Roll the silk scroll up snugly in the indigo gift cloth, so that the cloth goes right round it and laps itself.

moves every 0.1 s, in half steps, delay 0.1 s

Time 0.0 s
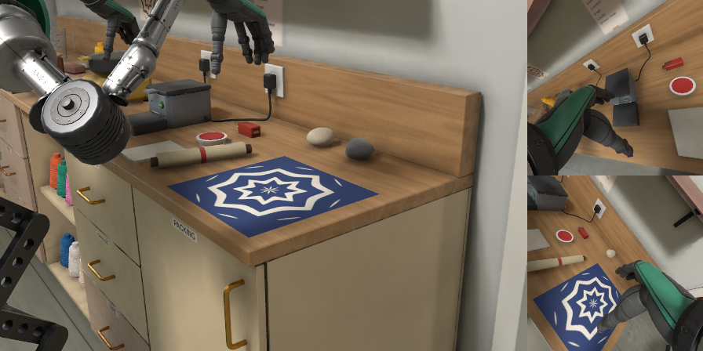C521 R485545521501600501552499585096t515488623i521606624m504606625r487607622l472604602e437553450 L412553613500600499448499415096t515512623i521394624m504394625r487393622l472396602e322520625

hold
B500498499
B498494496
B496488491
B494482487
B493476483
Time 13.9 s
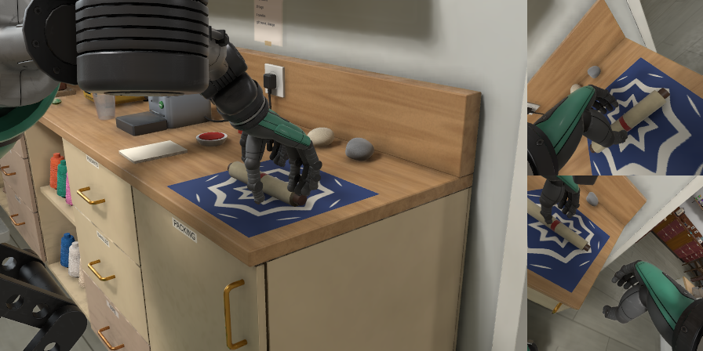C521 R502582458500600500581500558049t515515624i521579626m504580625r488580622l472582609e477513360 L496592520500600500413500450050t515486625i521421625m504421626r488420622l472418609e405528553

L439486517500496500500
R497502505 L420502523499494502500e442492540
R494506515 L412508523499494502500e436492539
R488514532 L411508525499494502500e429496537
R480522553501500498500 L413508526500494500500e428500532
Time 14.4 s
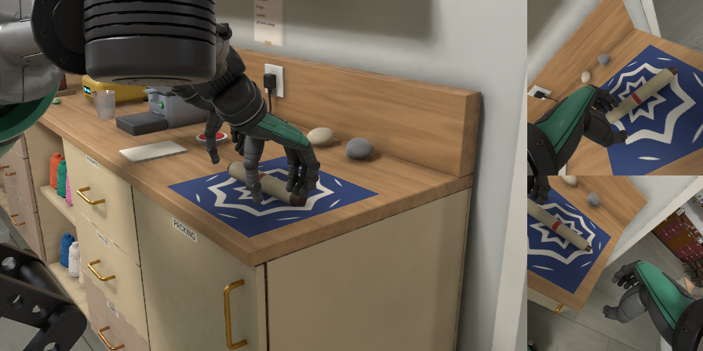C521 R501583460500600500581500558049t515515624i521579626m504580625r488580622l472582609e479511362 L478590524500600500416500446050t515486625i521421625m504421626r488420622l472418609e392525561

R474530568 L419510524499494502500e431502527
R473532574 L426508519499494502500e436498523
R475528562 L443506515
R485516542 L464502509
R492508521 L481502505
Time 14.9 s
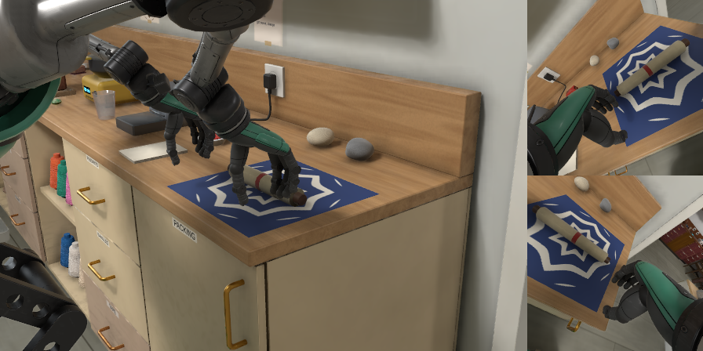C521 R495591477500600500581500558049t515515624i521579626m504580625r488580622l472582609e489502387 L459591530500600500418500442050t515486625i521421625m504421626r488420622l472418609e374525568

hold
R500500500 L498500499500498500500
hold
hold
R500508500t500505500i500495500m500495500r500495500l500496500 L500506500t500495500i500505500m500505500r500505500l500505500
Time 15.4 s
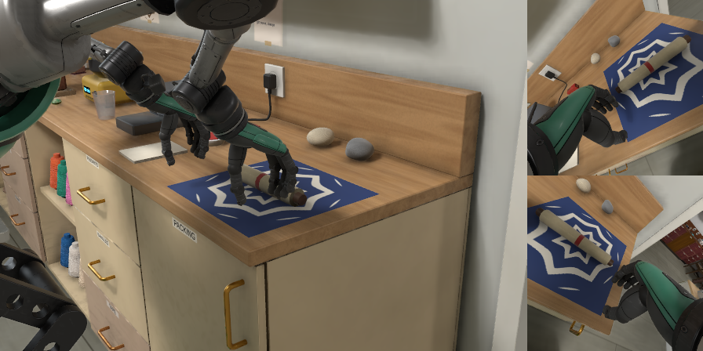C521 R494592479500600500581500558049t515515624i521579626m504580625r488580622l472582609e490502391 L457592530500600500419500442050t515486625i521421625m504421626r488420622l472418609e372525569

R497520501t500509499m500497499l500495500 L500520500t501491499m500503499
R499532502t500502500i500498500m500498500r500498500l500499500 L498532499t500498500i500501500m500502500r500502500l500502500
R499536502498500499500t500505500i500496500m500498500r500499500l500499500 L498536499t500494499i500503500m500503500r500501499l500501500
R499536502t501515497i500491498m500495499l500499500 L498536499t501485497i499509499m500506499
R499530502t500501500i500498500m500499500 L498530499t500497500i500502500m500501500r500501500
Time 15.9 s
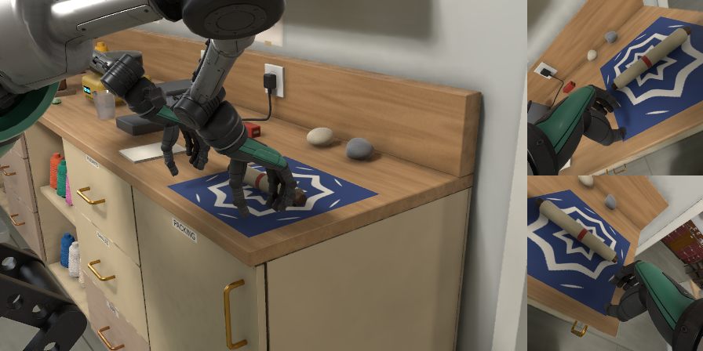C521 R494599479500600499581500558037t515522624i521573626m504575625r488576622l472578609e491504394 L457598530500600500419500442038t515478624i521426625m504425625r488425622l472422609e373528568

R500520500t500494500i500503500 L500520500t499506501i500498500
R498510499t499490502m500501501 L500512500
R498506499 L500508500
R500506500 L500506500t500502500
R500506500 L498508499
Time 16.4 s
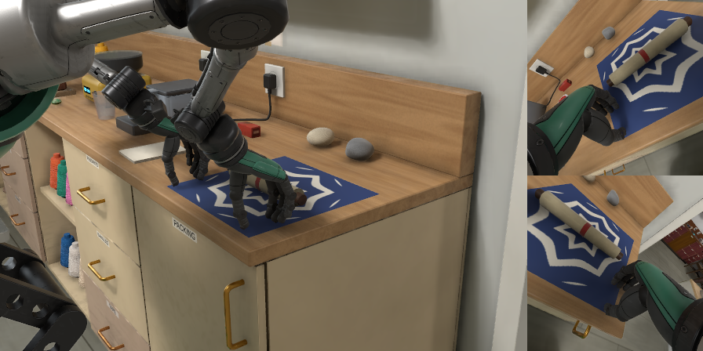C521 R494603479500600500581500558040t515519625i521574625m504574625r488575622l472577609e493507396 L457603530500600500419500441040t514480625i521426625m504426625r488425622l472423609e373531568

R500506500 L498508499
R501506498 L500508500
R501506498 L500506500
R500508500 L498508499
Lt501500500
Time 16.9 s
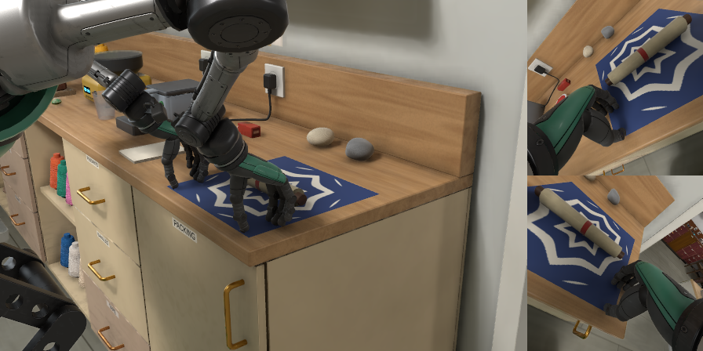C521 R494604479500600500581500558040t515519625i521574625m504574625r488575622l472577609e493508397 L457604530500600500419500441040t514481624i521426625m504426625r488425622l472423609e374532568

Rt501501499
R501508498 Lt502500500
hold
Rm500501500
Lt502500501
Rt500504500i500496500m500496500r500495500l500496500 L501506503t501496500i500504500m500505500r500505500l500505500
R504508500 L502508504
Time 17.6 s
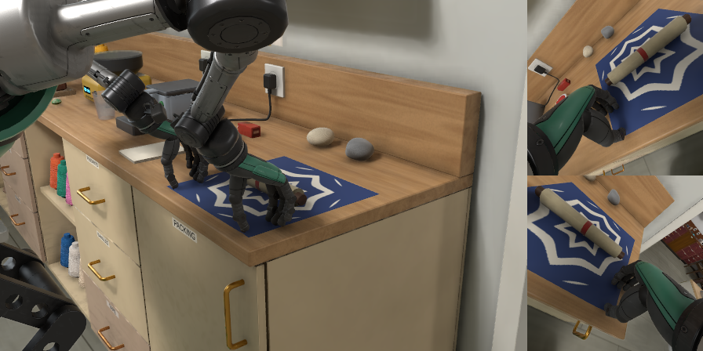C521 R494604479501600500581499558039t515519624i521574625m504574625r488575622l472577609e493508397 L457604530500600500419500442040t514480624i521426625m504425625r488425622l472423609e374532568

R505508503m500495500r500495500l500495500 L506508506t501495500i500504500m500505500r500505500l500505500
R505508503t500503500i500496500m500495500r500495500l500495500 L506506506502500501500i500504500m500505500r500506500l500505500
R505508503i500496500m500495500r500495500l500495500 L508506507i500504500m500505500l501505500
R508506502t500504500i500496500m500495500r500495500l500495500 L508506507t501494500i500504500m500505500r500506500l501505500
R508508502i500496500m500495500r500495500l500495500 L508506507t501493500i500504500m500505500r500506500l500505500
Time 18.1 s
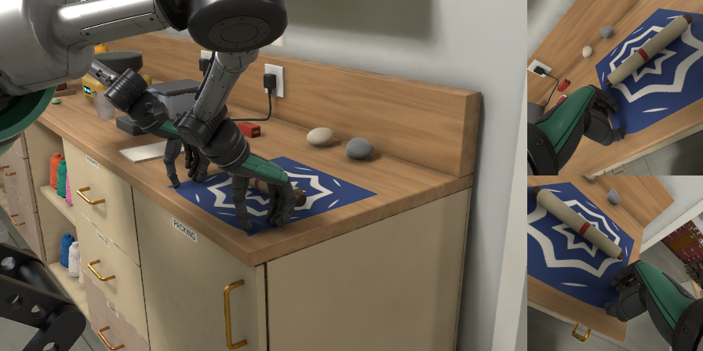C521 R495604480501600500581500558031t515521624i521569625m504567625r488567622l472569609e493508397 L458604530500600500419500442032t514480625i521432625m504433625r488434622l472431609e374532568

R507508504t500504500i500496500m500495500r500495500l500494500 L508506507i500504500m500505500r500506500l500505500
R507508504t500505500m500495500r500495500l500494500 L508508507t501492499i500504500m500505500r500506500l500505500
R507506504i500497500m500495500r500494500l500494500 L507508509t501492499i500504500m500505500r500506500l500505500
R507508504t501506500i500497500m500495500r500494500l501494500 L507506509t501492499i500504500m500505500r500506500l500505500
R507508504t501506500i500497501m500495500r500494500l501494500 L508506507t500493500i500505500m500505500r500506500l500505500
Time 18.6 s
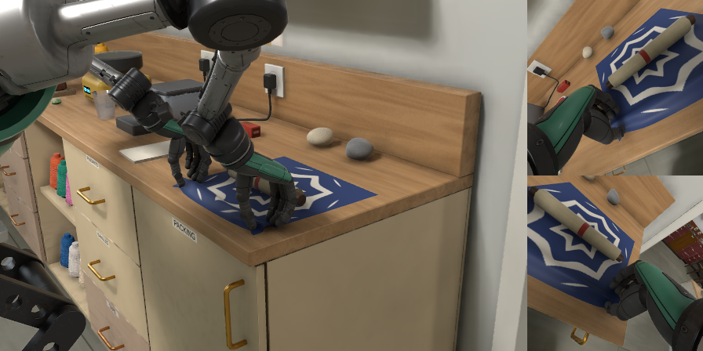C521 R496604481500600500581500558023t514523624i521563625m504560625r488559622l472561609e493508398 L459604531500600500419500442021t515476625i521439625m504441625r488443622l472439609e375532568

R508508502t501507500i500497501m500495500r500494500l500494500 L508506507t500494500i500504500m500505500r500506500l500505500
R510506503t501508500i500496500m500495500r500494500l500494500 L506506506500500500500t500493500i500505500m500505500r500506499l500505500
Rt501508500i500495500m500495500r500494500l500494500 L506508506t500491499i500505500m500506500l500505500
Rt500508500i500495500m500495500 Lt500491499i500505500m500506500l500505500
R504508500t500509499i500495500m500495500 Lt501491500i500505500m500505500r500501500l500504500
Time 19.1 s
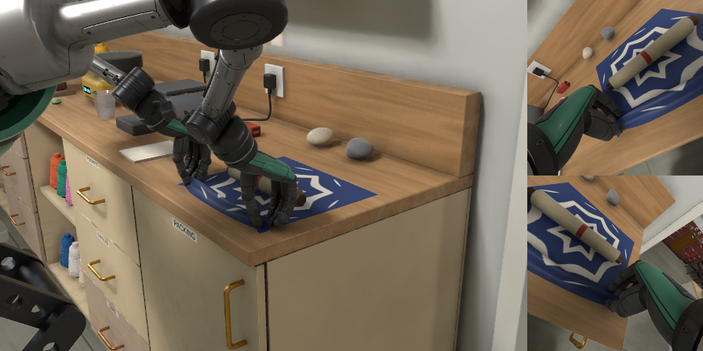C521 R497604482500600500581500558011t515528625i521557625m504552626r488550622l472551610e493507399 L461604532500600500419499442007t514470625i521446625m504449626r488452621l472447609e375532567

Rt500510499i500494500m500496500 Li500505499
R503508499t501510499i500494499 Lt501492500i500505499
Ri500494499 Lt501490499
Rt501508499 Lt501489498
Rt501510497m500497499 Lt501487496i499503499m501503498
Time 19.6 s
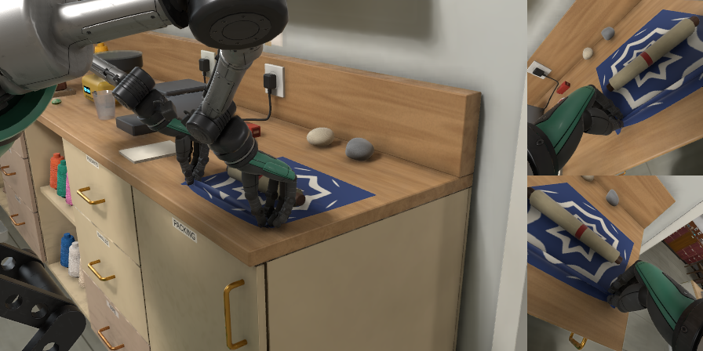C521 R497604482500600500581500558000t514536625i521550625m504547626r488547622l472549610e493507399 L461604532500600500419500442000t514464626i521451625m504453626r488453621l472451609e375532567

Rt503525490i499489495m500494496 Lt503473489i498511495m501506496
Rt505537482i498482492m501490494 Lt505462481i498518491m501510494
Rt505540479i497480490m502490494 Lt506458478i498520490m501511494
hold
L501508503
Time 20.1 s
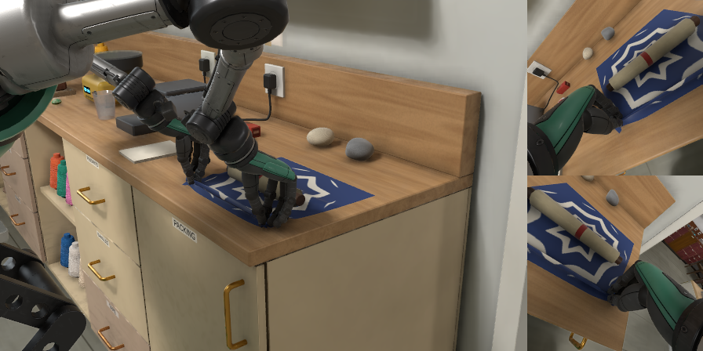C521 R497604482500600500581500558000t514538625i521548625m503546625r488547622l472549610e493507399 L461604532500600500419500442000t515462626i520450625m507452626r488453621l472451609e375532567

R503504499 L501504503
R503498499 L502500504
R505490503 L504492505
R507480504 L506480506
R510470506 L508470507
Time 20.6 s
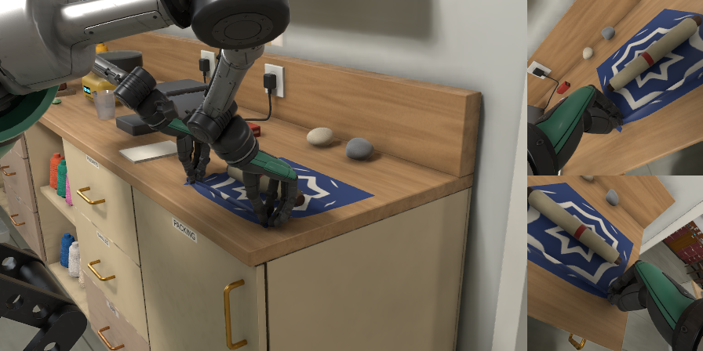C521 R498604482500600499581500558000t514539625i521549625m503545625r488547622l472549610e493507398 L461604533499600500419499442000t515461625i521450626m505453626r488453621l472451609e375531568

R513464510 L513466510
R515466511 L515466511
R513472510 L513472510
R509482508 L509482505
R503492502 L503492502
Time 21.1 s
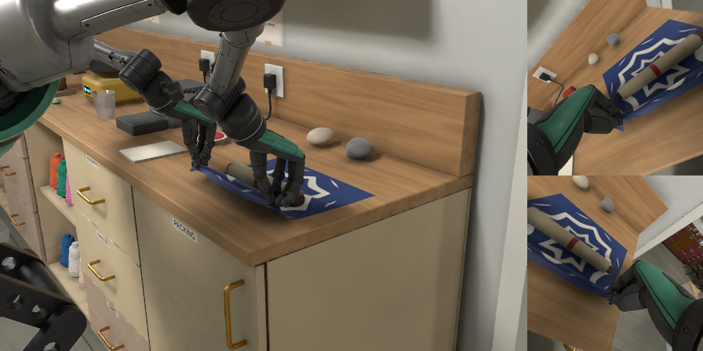C521 R501595484500600500581500558000t514539625i521549625m503545625r488547622l472549610e492502398 L464596535500600500419500442000t515461625i521450626m505453626r488453621l472451609e375528568

hold
hold
R500500500
R503496502 L503496502
R509488508 L510488506
R519478516 L520478514
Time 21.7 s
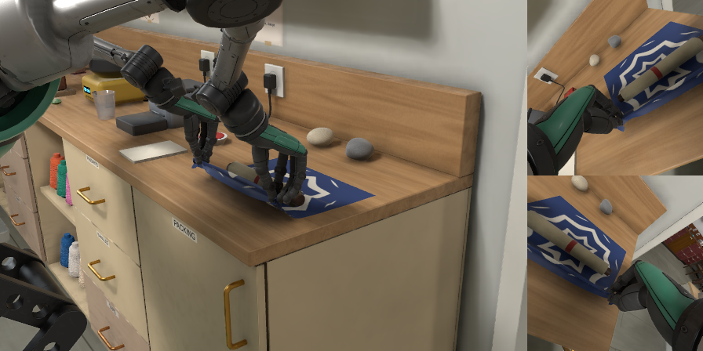C521 R502594485500600499581500558000t514539625i521549625m503545625r488547622l472549610e491502398 L465594536500600500419500442000t515461625i521450626m505453626r488453621l472451609e375528568

R531470523 L529472522e514484496
R539472528 L538472527e519482495
R544482532 L545480531e522488494
R546496532 L548494533
R546512532 L548510533
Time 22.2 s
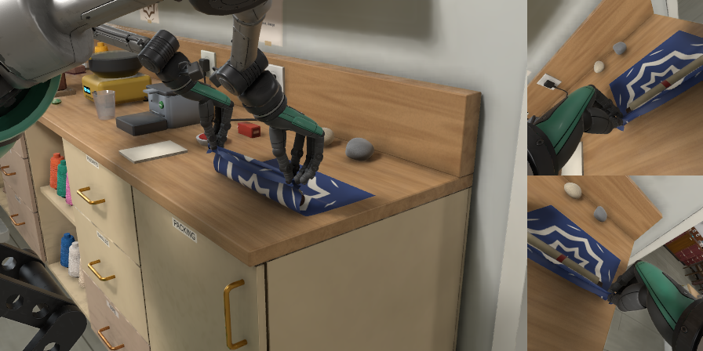C521 R510588491500600499581500558000t514539625i521549625m503545625r488547622l472549610e491499401 L473588542499600500419499442000t515461625i521450626m505453626r488453621l472451609e379525567

R545524531 L544524532
R541530529 L540530530
R536534526 L536534526
R530534520 L530534520
R520534514 L520534514
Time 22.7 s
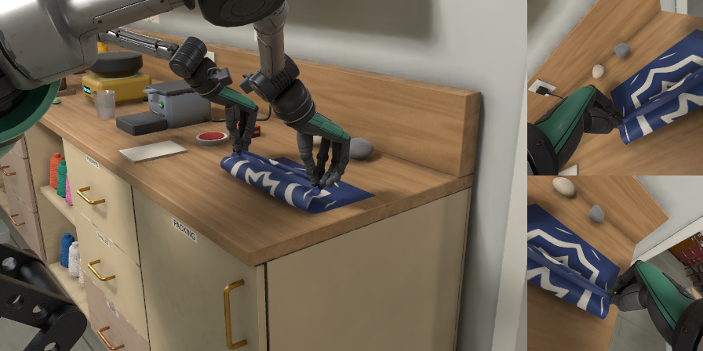C521 R522594499500600499581501558000t514539625i521549625m503545625r488547622l472549610e492504411 L485594550499600499419499442000t515461625i521450626m505453626r488453621l472451609e387528564

R510530506 L509530508e511508493
R503526502e505526503 L502526504
R500522500 L500520500
R499518497 L498518499
R500506500 L500508500
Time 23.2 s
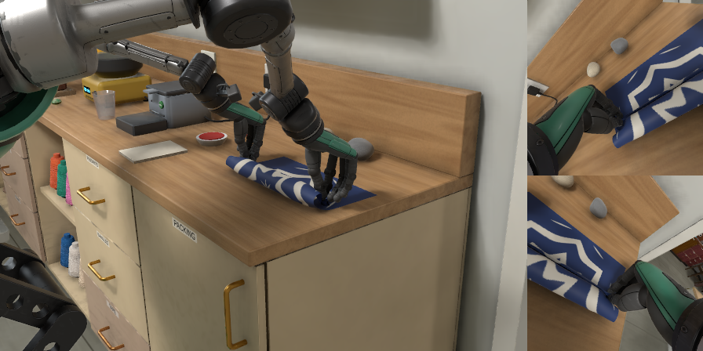C521 R525602501500600499581500558000t514539625i521549625m503545625r488547622l472549610e494510415 L488602552499600499419499442000t515461625i521450626m505453626r488453621l472451609e390531562

hold
hold
hold
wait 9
R502498501t505538480i497480490 L501498503t505461479
R506496501t504528487i498488494m502497497r499504500l499504500 L503494506t503471486i498513494m500504496r500496501l500496500
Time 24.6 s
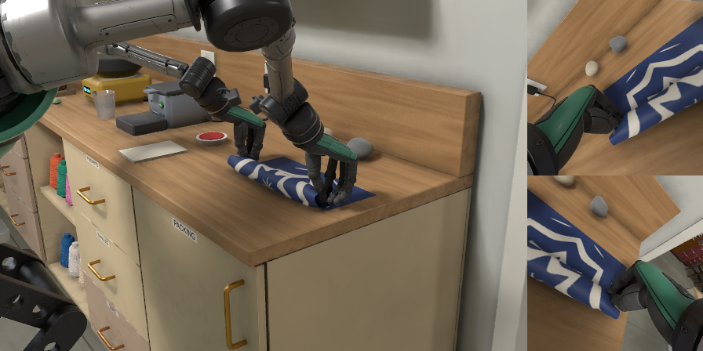C521 R525603501500600500581500558000t514539625i521549625m503545625r488547622l472549610e494510415 L488603552500600500419500442000t515461625i521450626m505453626r488453621l472451609e390532562

R510492503t502507496i499503499m501509500r499508500l499510500 L505490507t501493495i499498498m499490500r500489501l499489501
R511488502t501492500i500513501m500514501r500515500l500516500 L505488507t500508499i500488500m499486500r500485501l500484500
R509482501t501488501i503515501m501517501l500512500 L504482509t501512500i502485501m500487500r500490500
R507474500t500486501i502512499m501512500r501508500l500508500 L502474508t500514501i501488500m500489500r500492499
R504466500t500494500i501504499m501505500r500504500l501504500 L503466506t500506500i501496499m500495500l501497500
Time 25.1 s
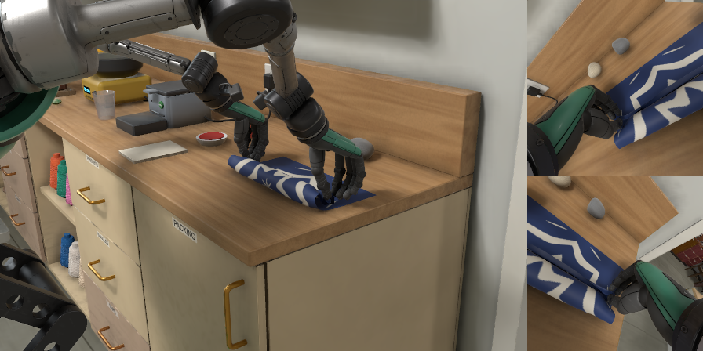C521 R527601502500600499581500558010t515535624i521561626m503559625r487561622l472563610e493509415 L489601554500600500419499442011t515465624i521439626m504441625r487439622l472436609e390531562

R504460500i500499499m500501500 L502460504t500501500i500501499
R503460499t500501500 L500460500e499478502
R500460500 L500460500
R498470499 L500468500
R500480500 L500480500
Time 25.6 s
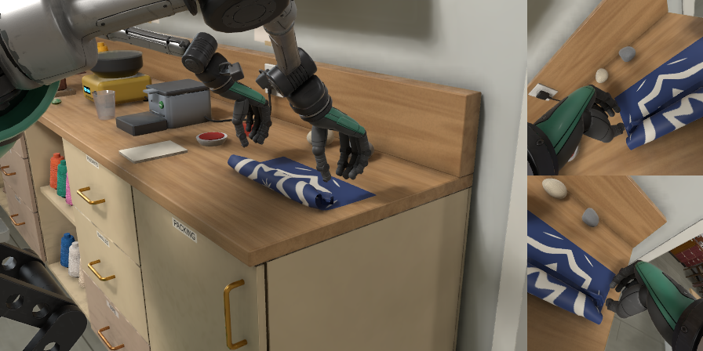C521 R528591502500600500581500558020t515529624i521564625m504565625r487565622l473567610e492504413 L490591555500600500419500442021t515471624i521435625m504436625r487435621l473433609e389526563

R500490500 L500490500
hold
hold
Lt508510500i500492500m500492500r500492500l500491500
Lt512526500i500488501m500490500r501488501l502490500
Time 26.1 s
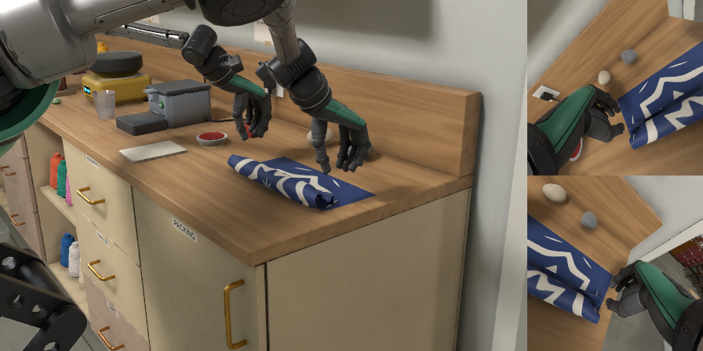C521 R528588502500600499581500558020t515529624i521564625m504565625r487565622l473567610e492503412 L490588555500600500419500442021t515471624i521435625m504435625r487435621l473433609e389525563

Lt511527501i499485501m500485503r501485502l502486499
Lt511521500i500485501m500485503r500485501l501486498
Lt512515498i501485500m501485502r499485500l498487498
Lt512515496i502485499m501484501r498485499l496488497
Lt513511495i502485498m500484500r498485498l496488496
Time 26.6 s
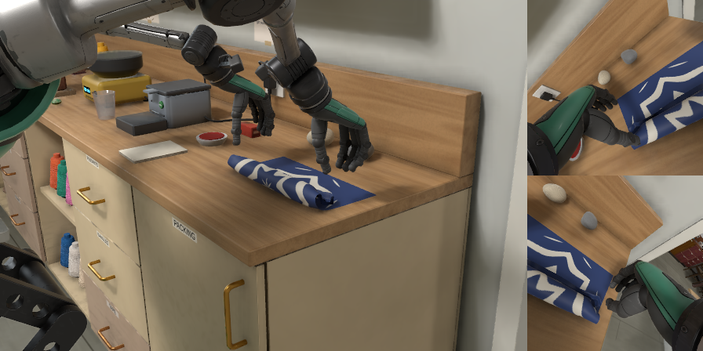C521 R528588502500600499581500558020t515529624i521564625m504565625r487565622l473567610e492503412 L490588555500600500419500442078t535505624i521411626m504412628r487411623l473411608e389525563

Lt515506495i502485497m500484499r499485497l496488496
Lt517502495i501485496m500484498r499485496l497488495
Lt516500494i501485494m500484496r499485495l497489494
Lt515499494i501486494m500484495r499485495l497491494
Lt511499495i501486493m500484494r499486494l497492494
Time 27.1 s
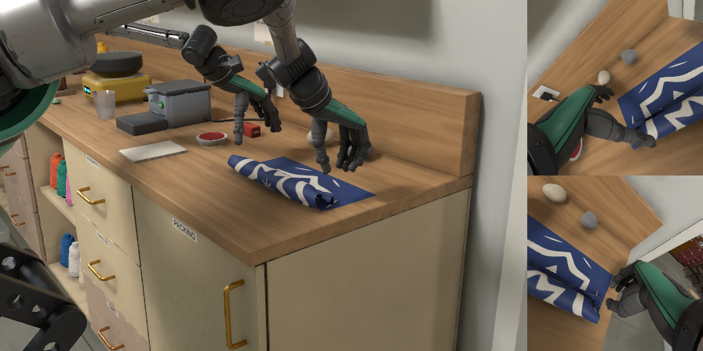C521 R528588502500600499581500558020t515529624i521564625m504565625r487565622l473567610e492503412 L490588555500600500419500442096t559513615i524387620m505386626r485387617l467393600e389525563

R501498498t500497500i500503500m500503500r500504500l500503500 L499500497t509499496i501487492m500485493r499486492l497492494
R505494491t500491500i500509500m500509500r500509500l500509500 L500502488504500498500t509499495i501490493m500485492r499486491l498493493
R511490481t500486500i500514500m500514500r501510500l500513500 L499504474507500492500t510498494i501490492m500486491r499488492l498494494
R519484463t500483500i500517500m500516500r501512500l500516500e501500459 L499508453508500486500t511498493i501490491m500486490r499492494l499496496
R522478443t500482500i500517500m500517500r500514500l500514499 L498512436510500483500t509498495i501490491m500490492r499494495
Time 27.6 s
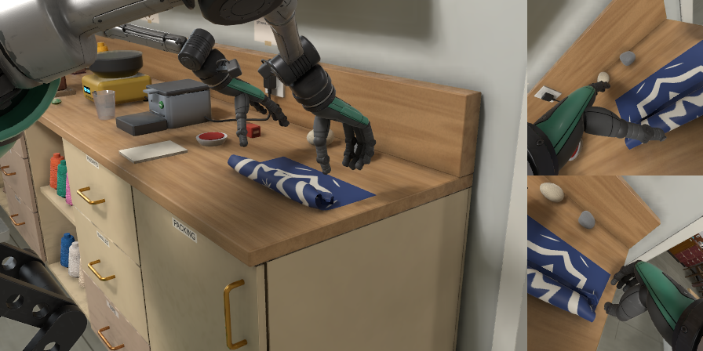C521 R530587499500600499581500558042t515519624i521575625m504576625r488574622l473578610e492503410 L490589551504600503419505442096t576511607i525368608m504361614r484365605l464383592e389526563

R510474423t500482500i500517500m500517500r500517500l500513497 L498516427514502480500t507498496i501490490m500493494r499495496l499496496
R493476408i500512500r500516500 L498520425514502480500t508498495m500495497l499497496e520520489
R476480403l500505498 L498518425514500480500t510497492m500497498r500497498l499497496e527520486
R462484403 L498516425515500479500t511497491m500497498r500497498l499497496e529524482
R456484405499500502500 L498516425515502479500t510496490m500496496r500497498e533528475
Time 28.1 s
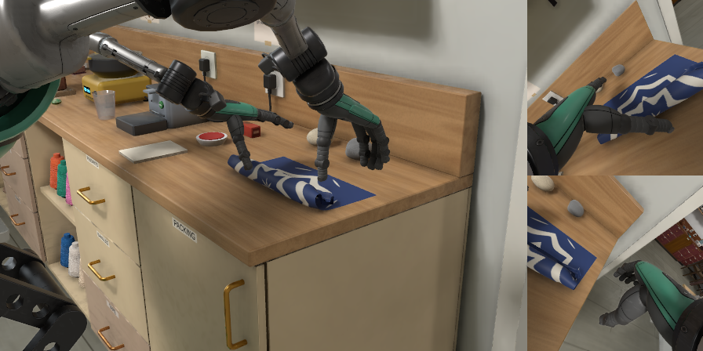C521 R529581477501600500581499558082t515498624i521596625m504595626r488596622l472594607e489502388 L490594533521596515421526444096t591507597i527357597m504351606r483358600l463379588e393531561

R457484408 L498516425514502480500t509496491r500498498l499497496e536530470
R461488417 L498520427514502480500t509495491l499497496e539534465
R467492430 L498524432514500480500t507496493l499497496e541536461
R477494452499500502500 L500528444512500484500t507496491e533534464
R485496470 L500534461509502489500t508495488e523532469
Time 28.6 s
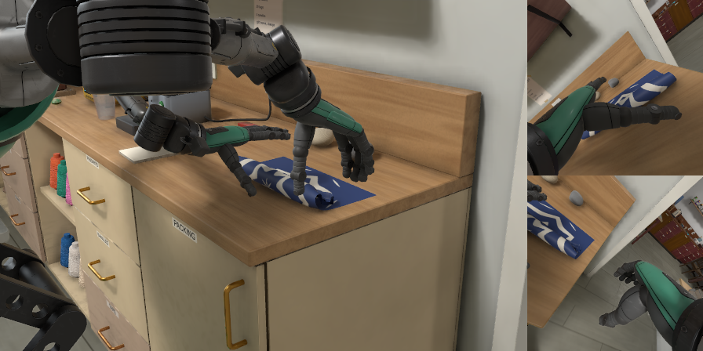C521 R519578455501600500582499558083t515498624i521596625m504595625r488596622l472595607e478513361 L491599514539588527428548449096t605500583i527357597m504347602r483355598l462375584e403539552

L499540478504502493500t508495487e513526478
R498500496 L498544492t508494486e507524483
L501544498t507494487l500501501e503522488
L500544500t506494487e502522489
L500540500t505493487l500501501e502520489
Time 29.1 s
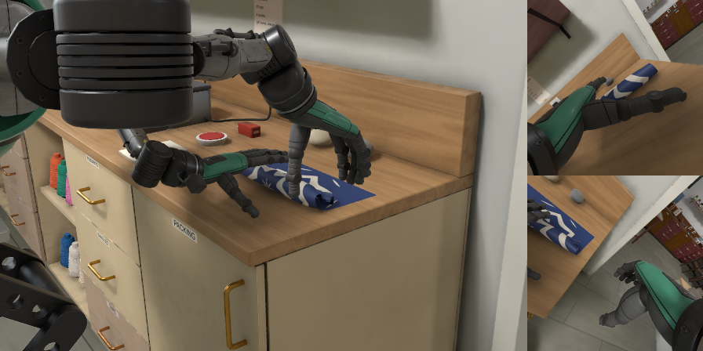C521 R518577453501600500581500558083t515498624i521596625m504595625r488596622l472595607e475517356 L491610510543585530430552451096t617492562i527357597m504347602r483355598l461375583e406546546

L502532501t504493486l500501501
L515522511t504493486
L531512523t502495490
L544506532
L550502536499500502500e511492493
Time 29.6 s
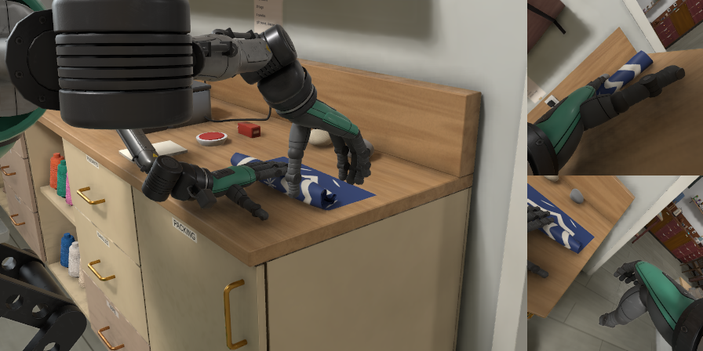C521 R518577453501600500582500558083t515498624i521596625m504595625r488596622l472595607e475517357 L496616513543585530430552451096t623482542i527355596m504347602r483355597l461375583e407550544

L556502540e515490490
L556500540l500502503e514492487
L557500538l500504504e514496485
L556500540l500504504e516500481
L556500540l500502502e517502480
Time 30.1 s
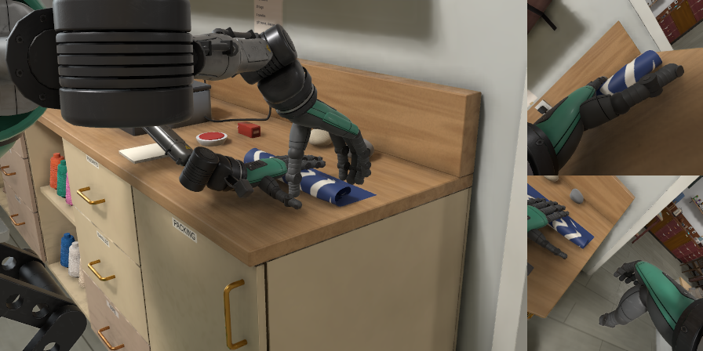C521 R518577453501600500582500558083t515498624i521596625m504595625r488596622l472595607e475517357 L510616524542586530430552451096t623481542i527356597m504347602r483355597l461377585e410548541

L554496539l500499499e518500478
L548488533
L538476527
L516462512
L495456497
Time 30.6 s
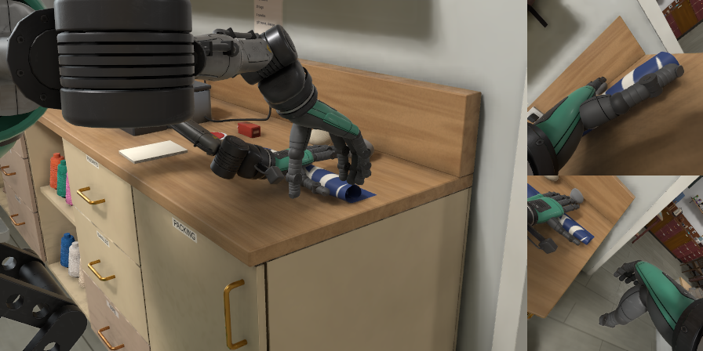C521 R518577453500600500582500558083t515498624i521596625m504595625r488596622l472595607e475517357 L523613532542586529430551451096t623481542i527356597m504347602r483355597l461377585e414548536

L466468478e488478528
L444484460e483486529
L432496453e479496527
L436498455e482500522
L452500467e487500514
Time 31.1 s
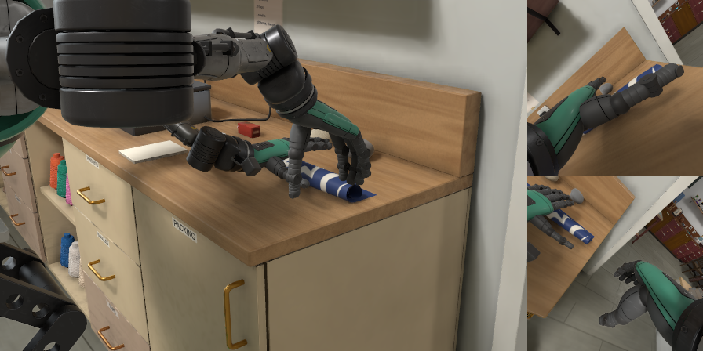C521 R518577453500600500582500558083t515498624i521596625m504595625r488596622l472595607e475517357 L511607524543585529430552451096t623481541i527356597m504347602r483355597l461377585e411544543

L470502480e494502506
L484502491
hold
hold
hold
L501510498
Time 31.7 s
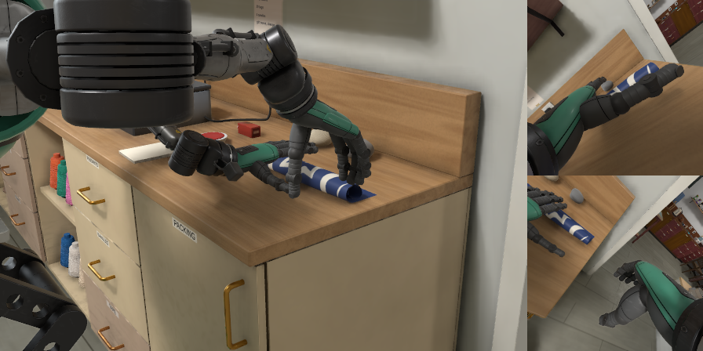C521 R518577453500600500582500558083t515498624i521596625m504595625r488596622l472595607e475517357 L505608520542586530430552451096t623481541i527356597m504347602r483355597l461377585e409544545

L503520499
L503530499
L502532501
L508528507
L518520513
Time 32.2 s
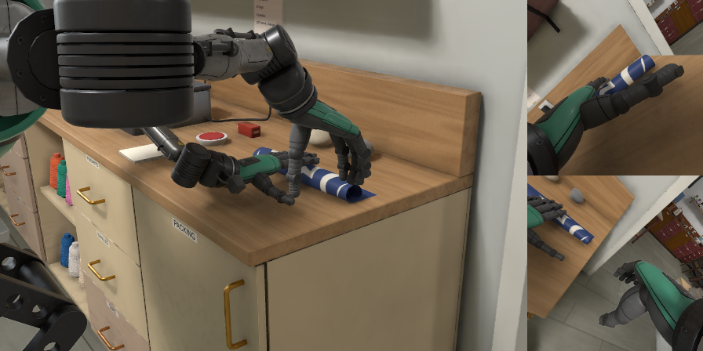C521 R518577453500600500582500558083t515498624i521596625m504595625r488596622l472595607e475517357 L506614521542586530430552451096t623481541i527356597m504347602r483355597l461377585e409547543

L528510519e512498488
L536504526
L541502529
L541502529
L539502528
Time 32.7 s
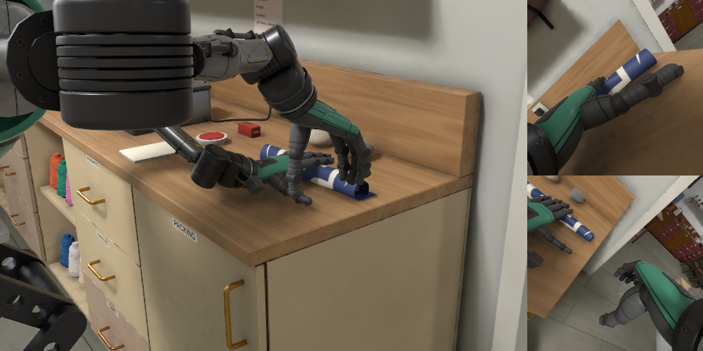C521 R518577453500600500582500558083t515498624i521596625m504595625r488596622l472595607e475517357 L515616527542585530430552451096t623481541i526356596m504347602r483355597l461375582e412548539

L539500528
L541500529e517498475
L539496528
L528478519500500500500
L513462510
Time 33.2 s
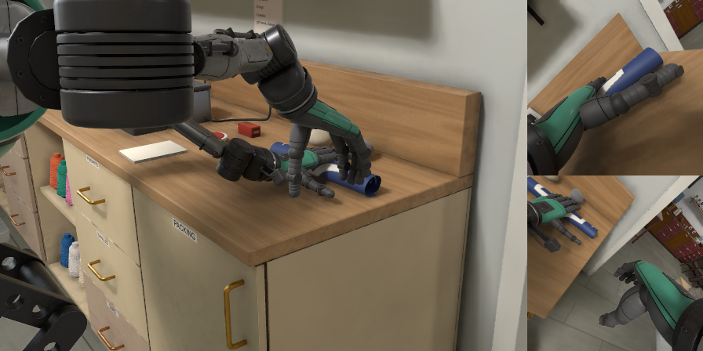C521 R518577453500600500582500558083t515498624i521596625m504595625r488596622l472595607e475517357 L525616534542586529430551451096t623481542i527356597m504347602r483355597l461377585e416549533

L494450503
L473452496
L448456490e473466554
L426462484e463464559
L413462482e457468558
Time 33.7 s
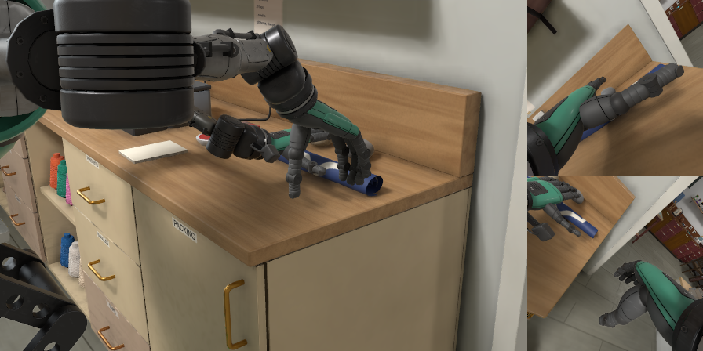C521 R518577453500600500582500558083t515498624i521596625m504595625r488596622l472595607e475517357 L518604533542586530430552451096t623481541i527356597m504347602r483355597l461377585e413542541

L410462480e453472553
L410462480e454476547
L410462480e454478543
L410462480e455478537
L410462480e456478532
